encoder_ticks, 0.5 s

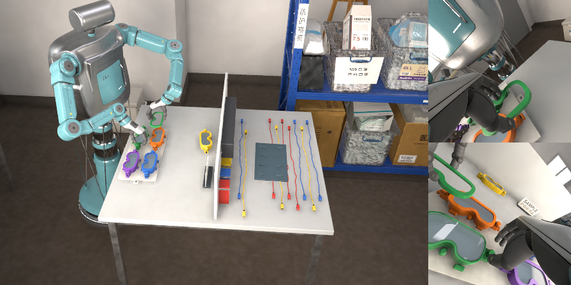R joints 35 39 -80 123 3 -78 75, 342 -104 54, -2 1 -100, 99 16 -2, 30, tips 15 25 124, 21 69 125, 4 70 125. L joints 78 25 -106 87 115 -72 -105, 341 95 92, 0 0 -100, 92 39 0, 53, tips 16 -11 124, 21 -79 125, 4 -79 125. Torso joints 388. Base. Camera 1545 -1636 1483, -35 72 -60, 90 44 1
2451,2490,1138,3448,2084,1156,2897,30,15,25,124,21,69,125,4,70,125,2937,2334,843,3036,3358,1227,858,53,16,-11,124,21,-79,125,4,-79,125,388,0,0,2048

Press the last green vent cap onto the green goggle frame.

2474,2469,1155,3387,2149,1174,2861,30,15,24,124,21,69,125,4,70,125,2936,2333,843,3033,3359,1226,857,39,15,-19,124,21,-75,124,4,-76,125,388,0,0,2048
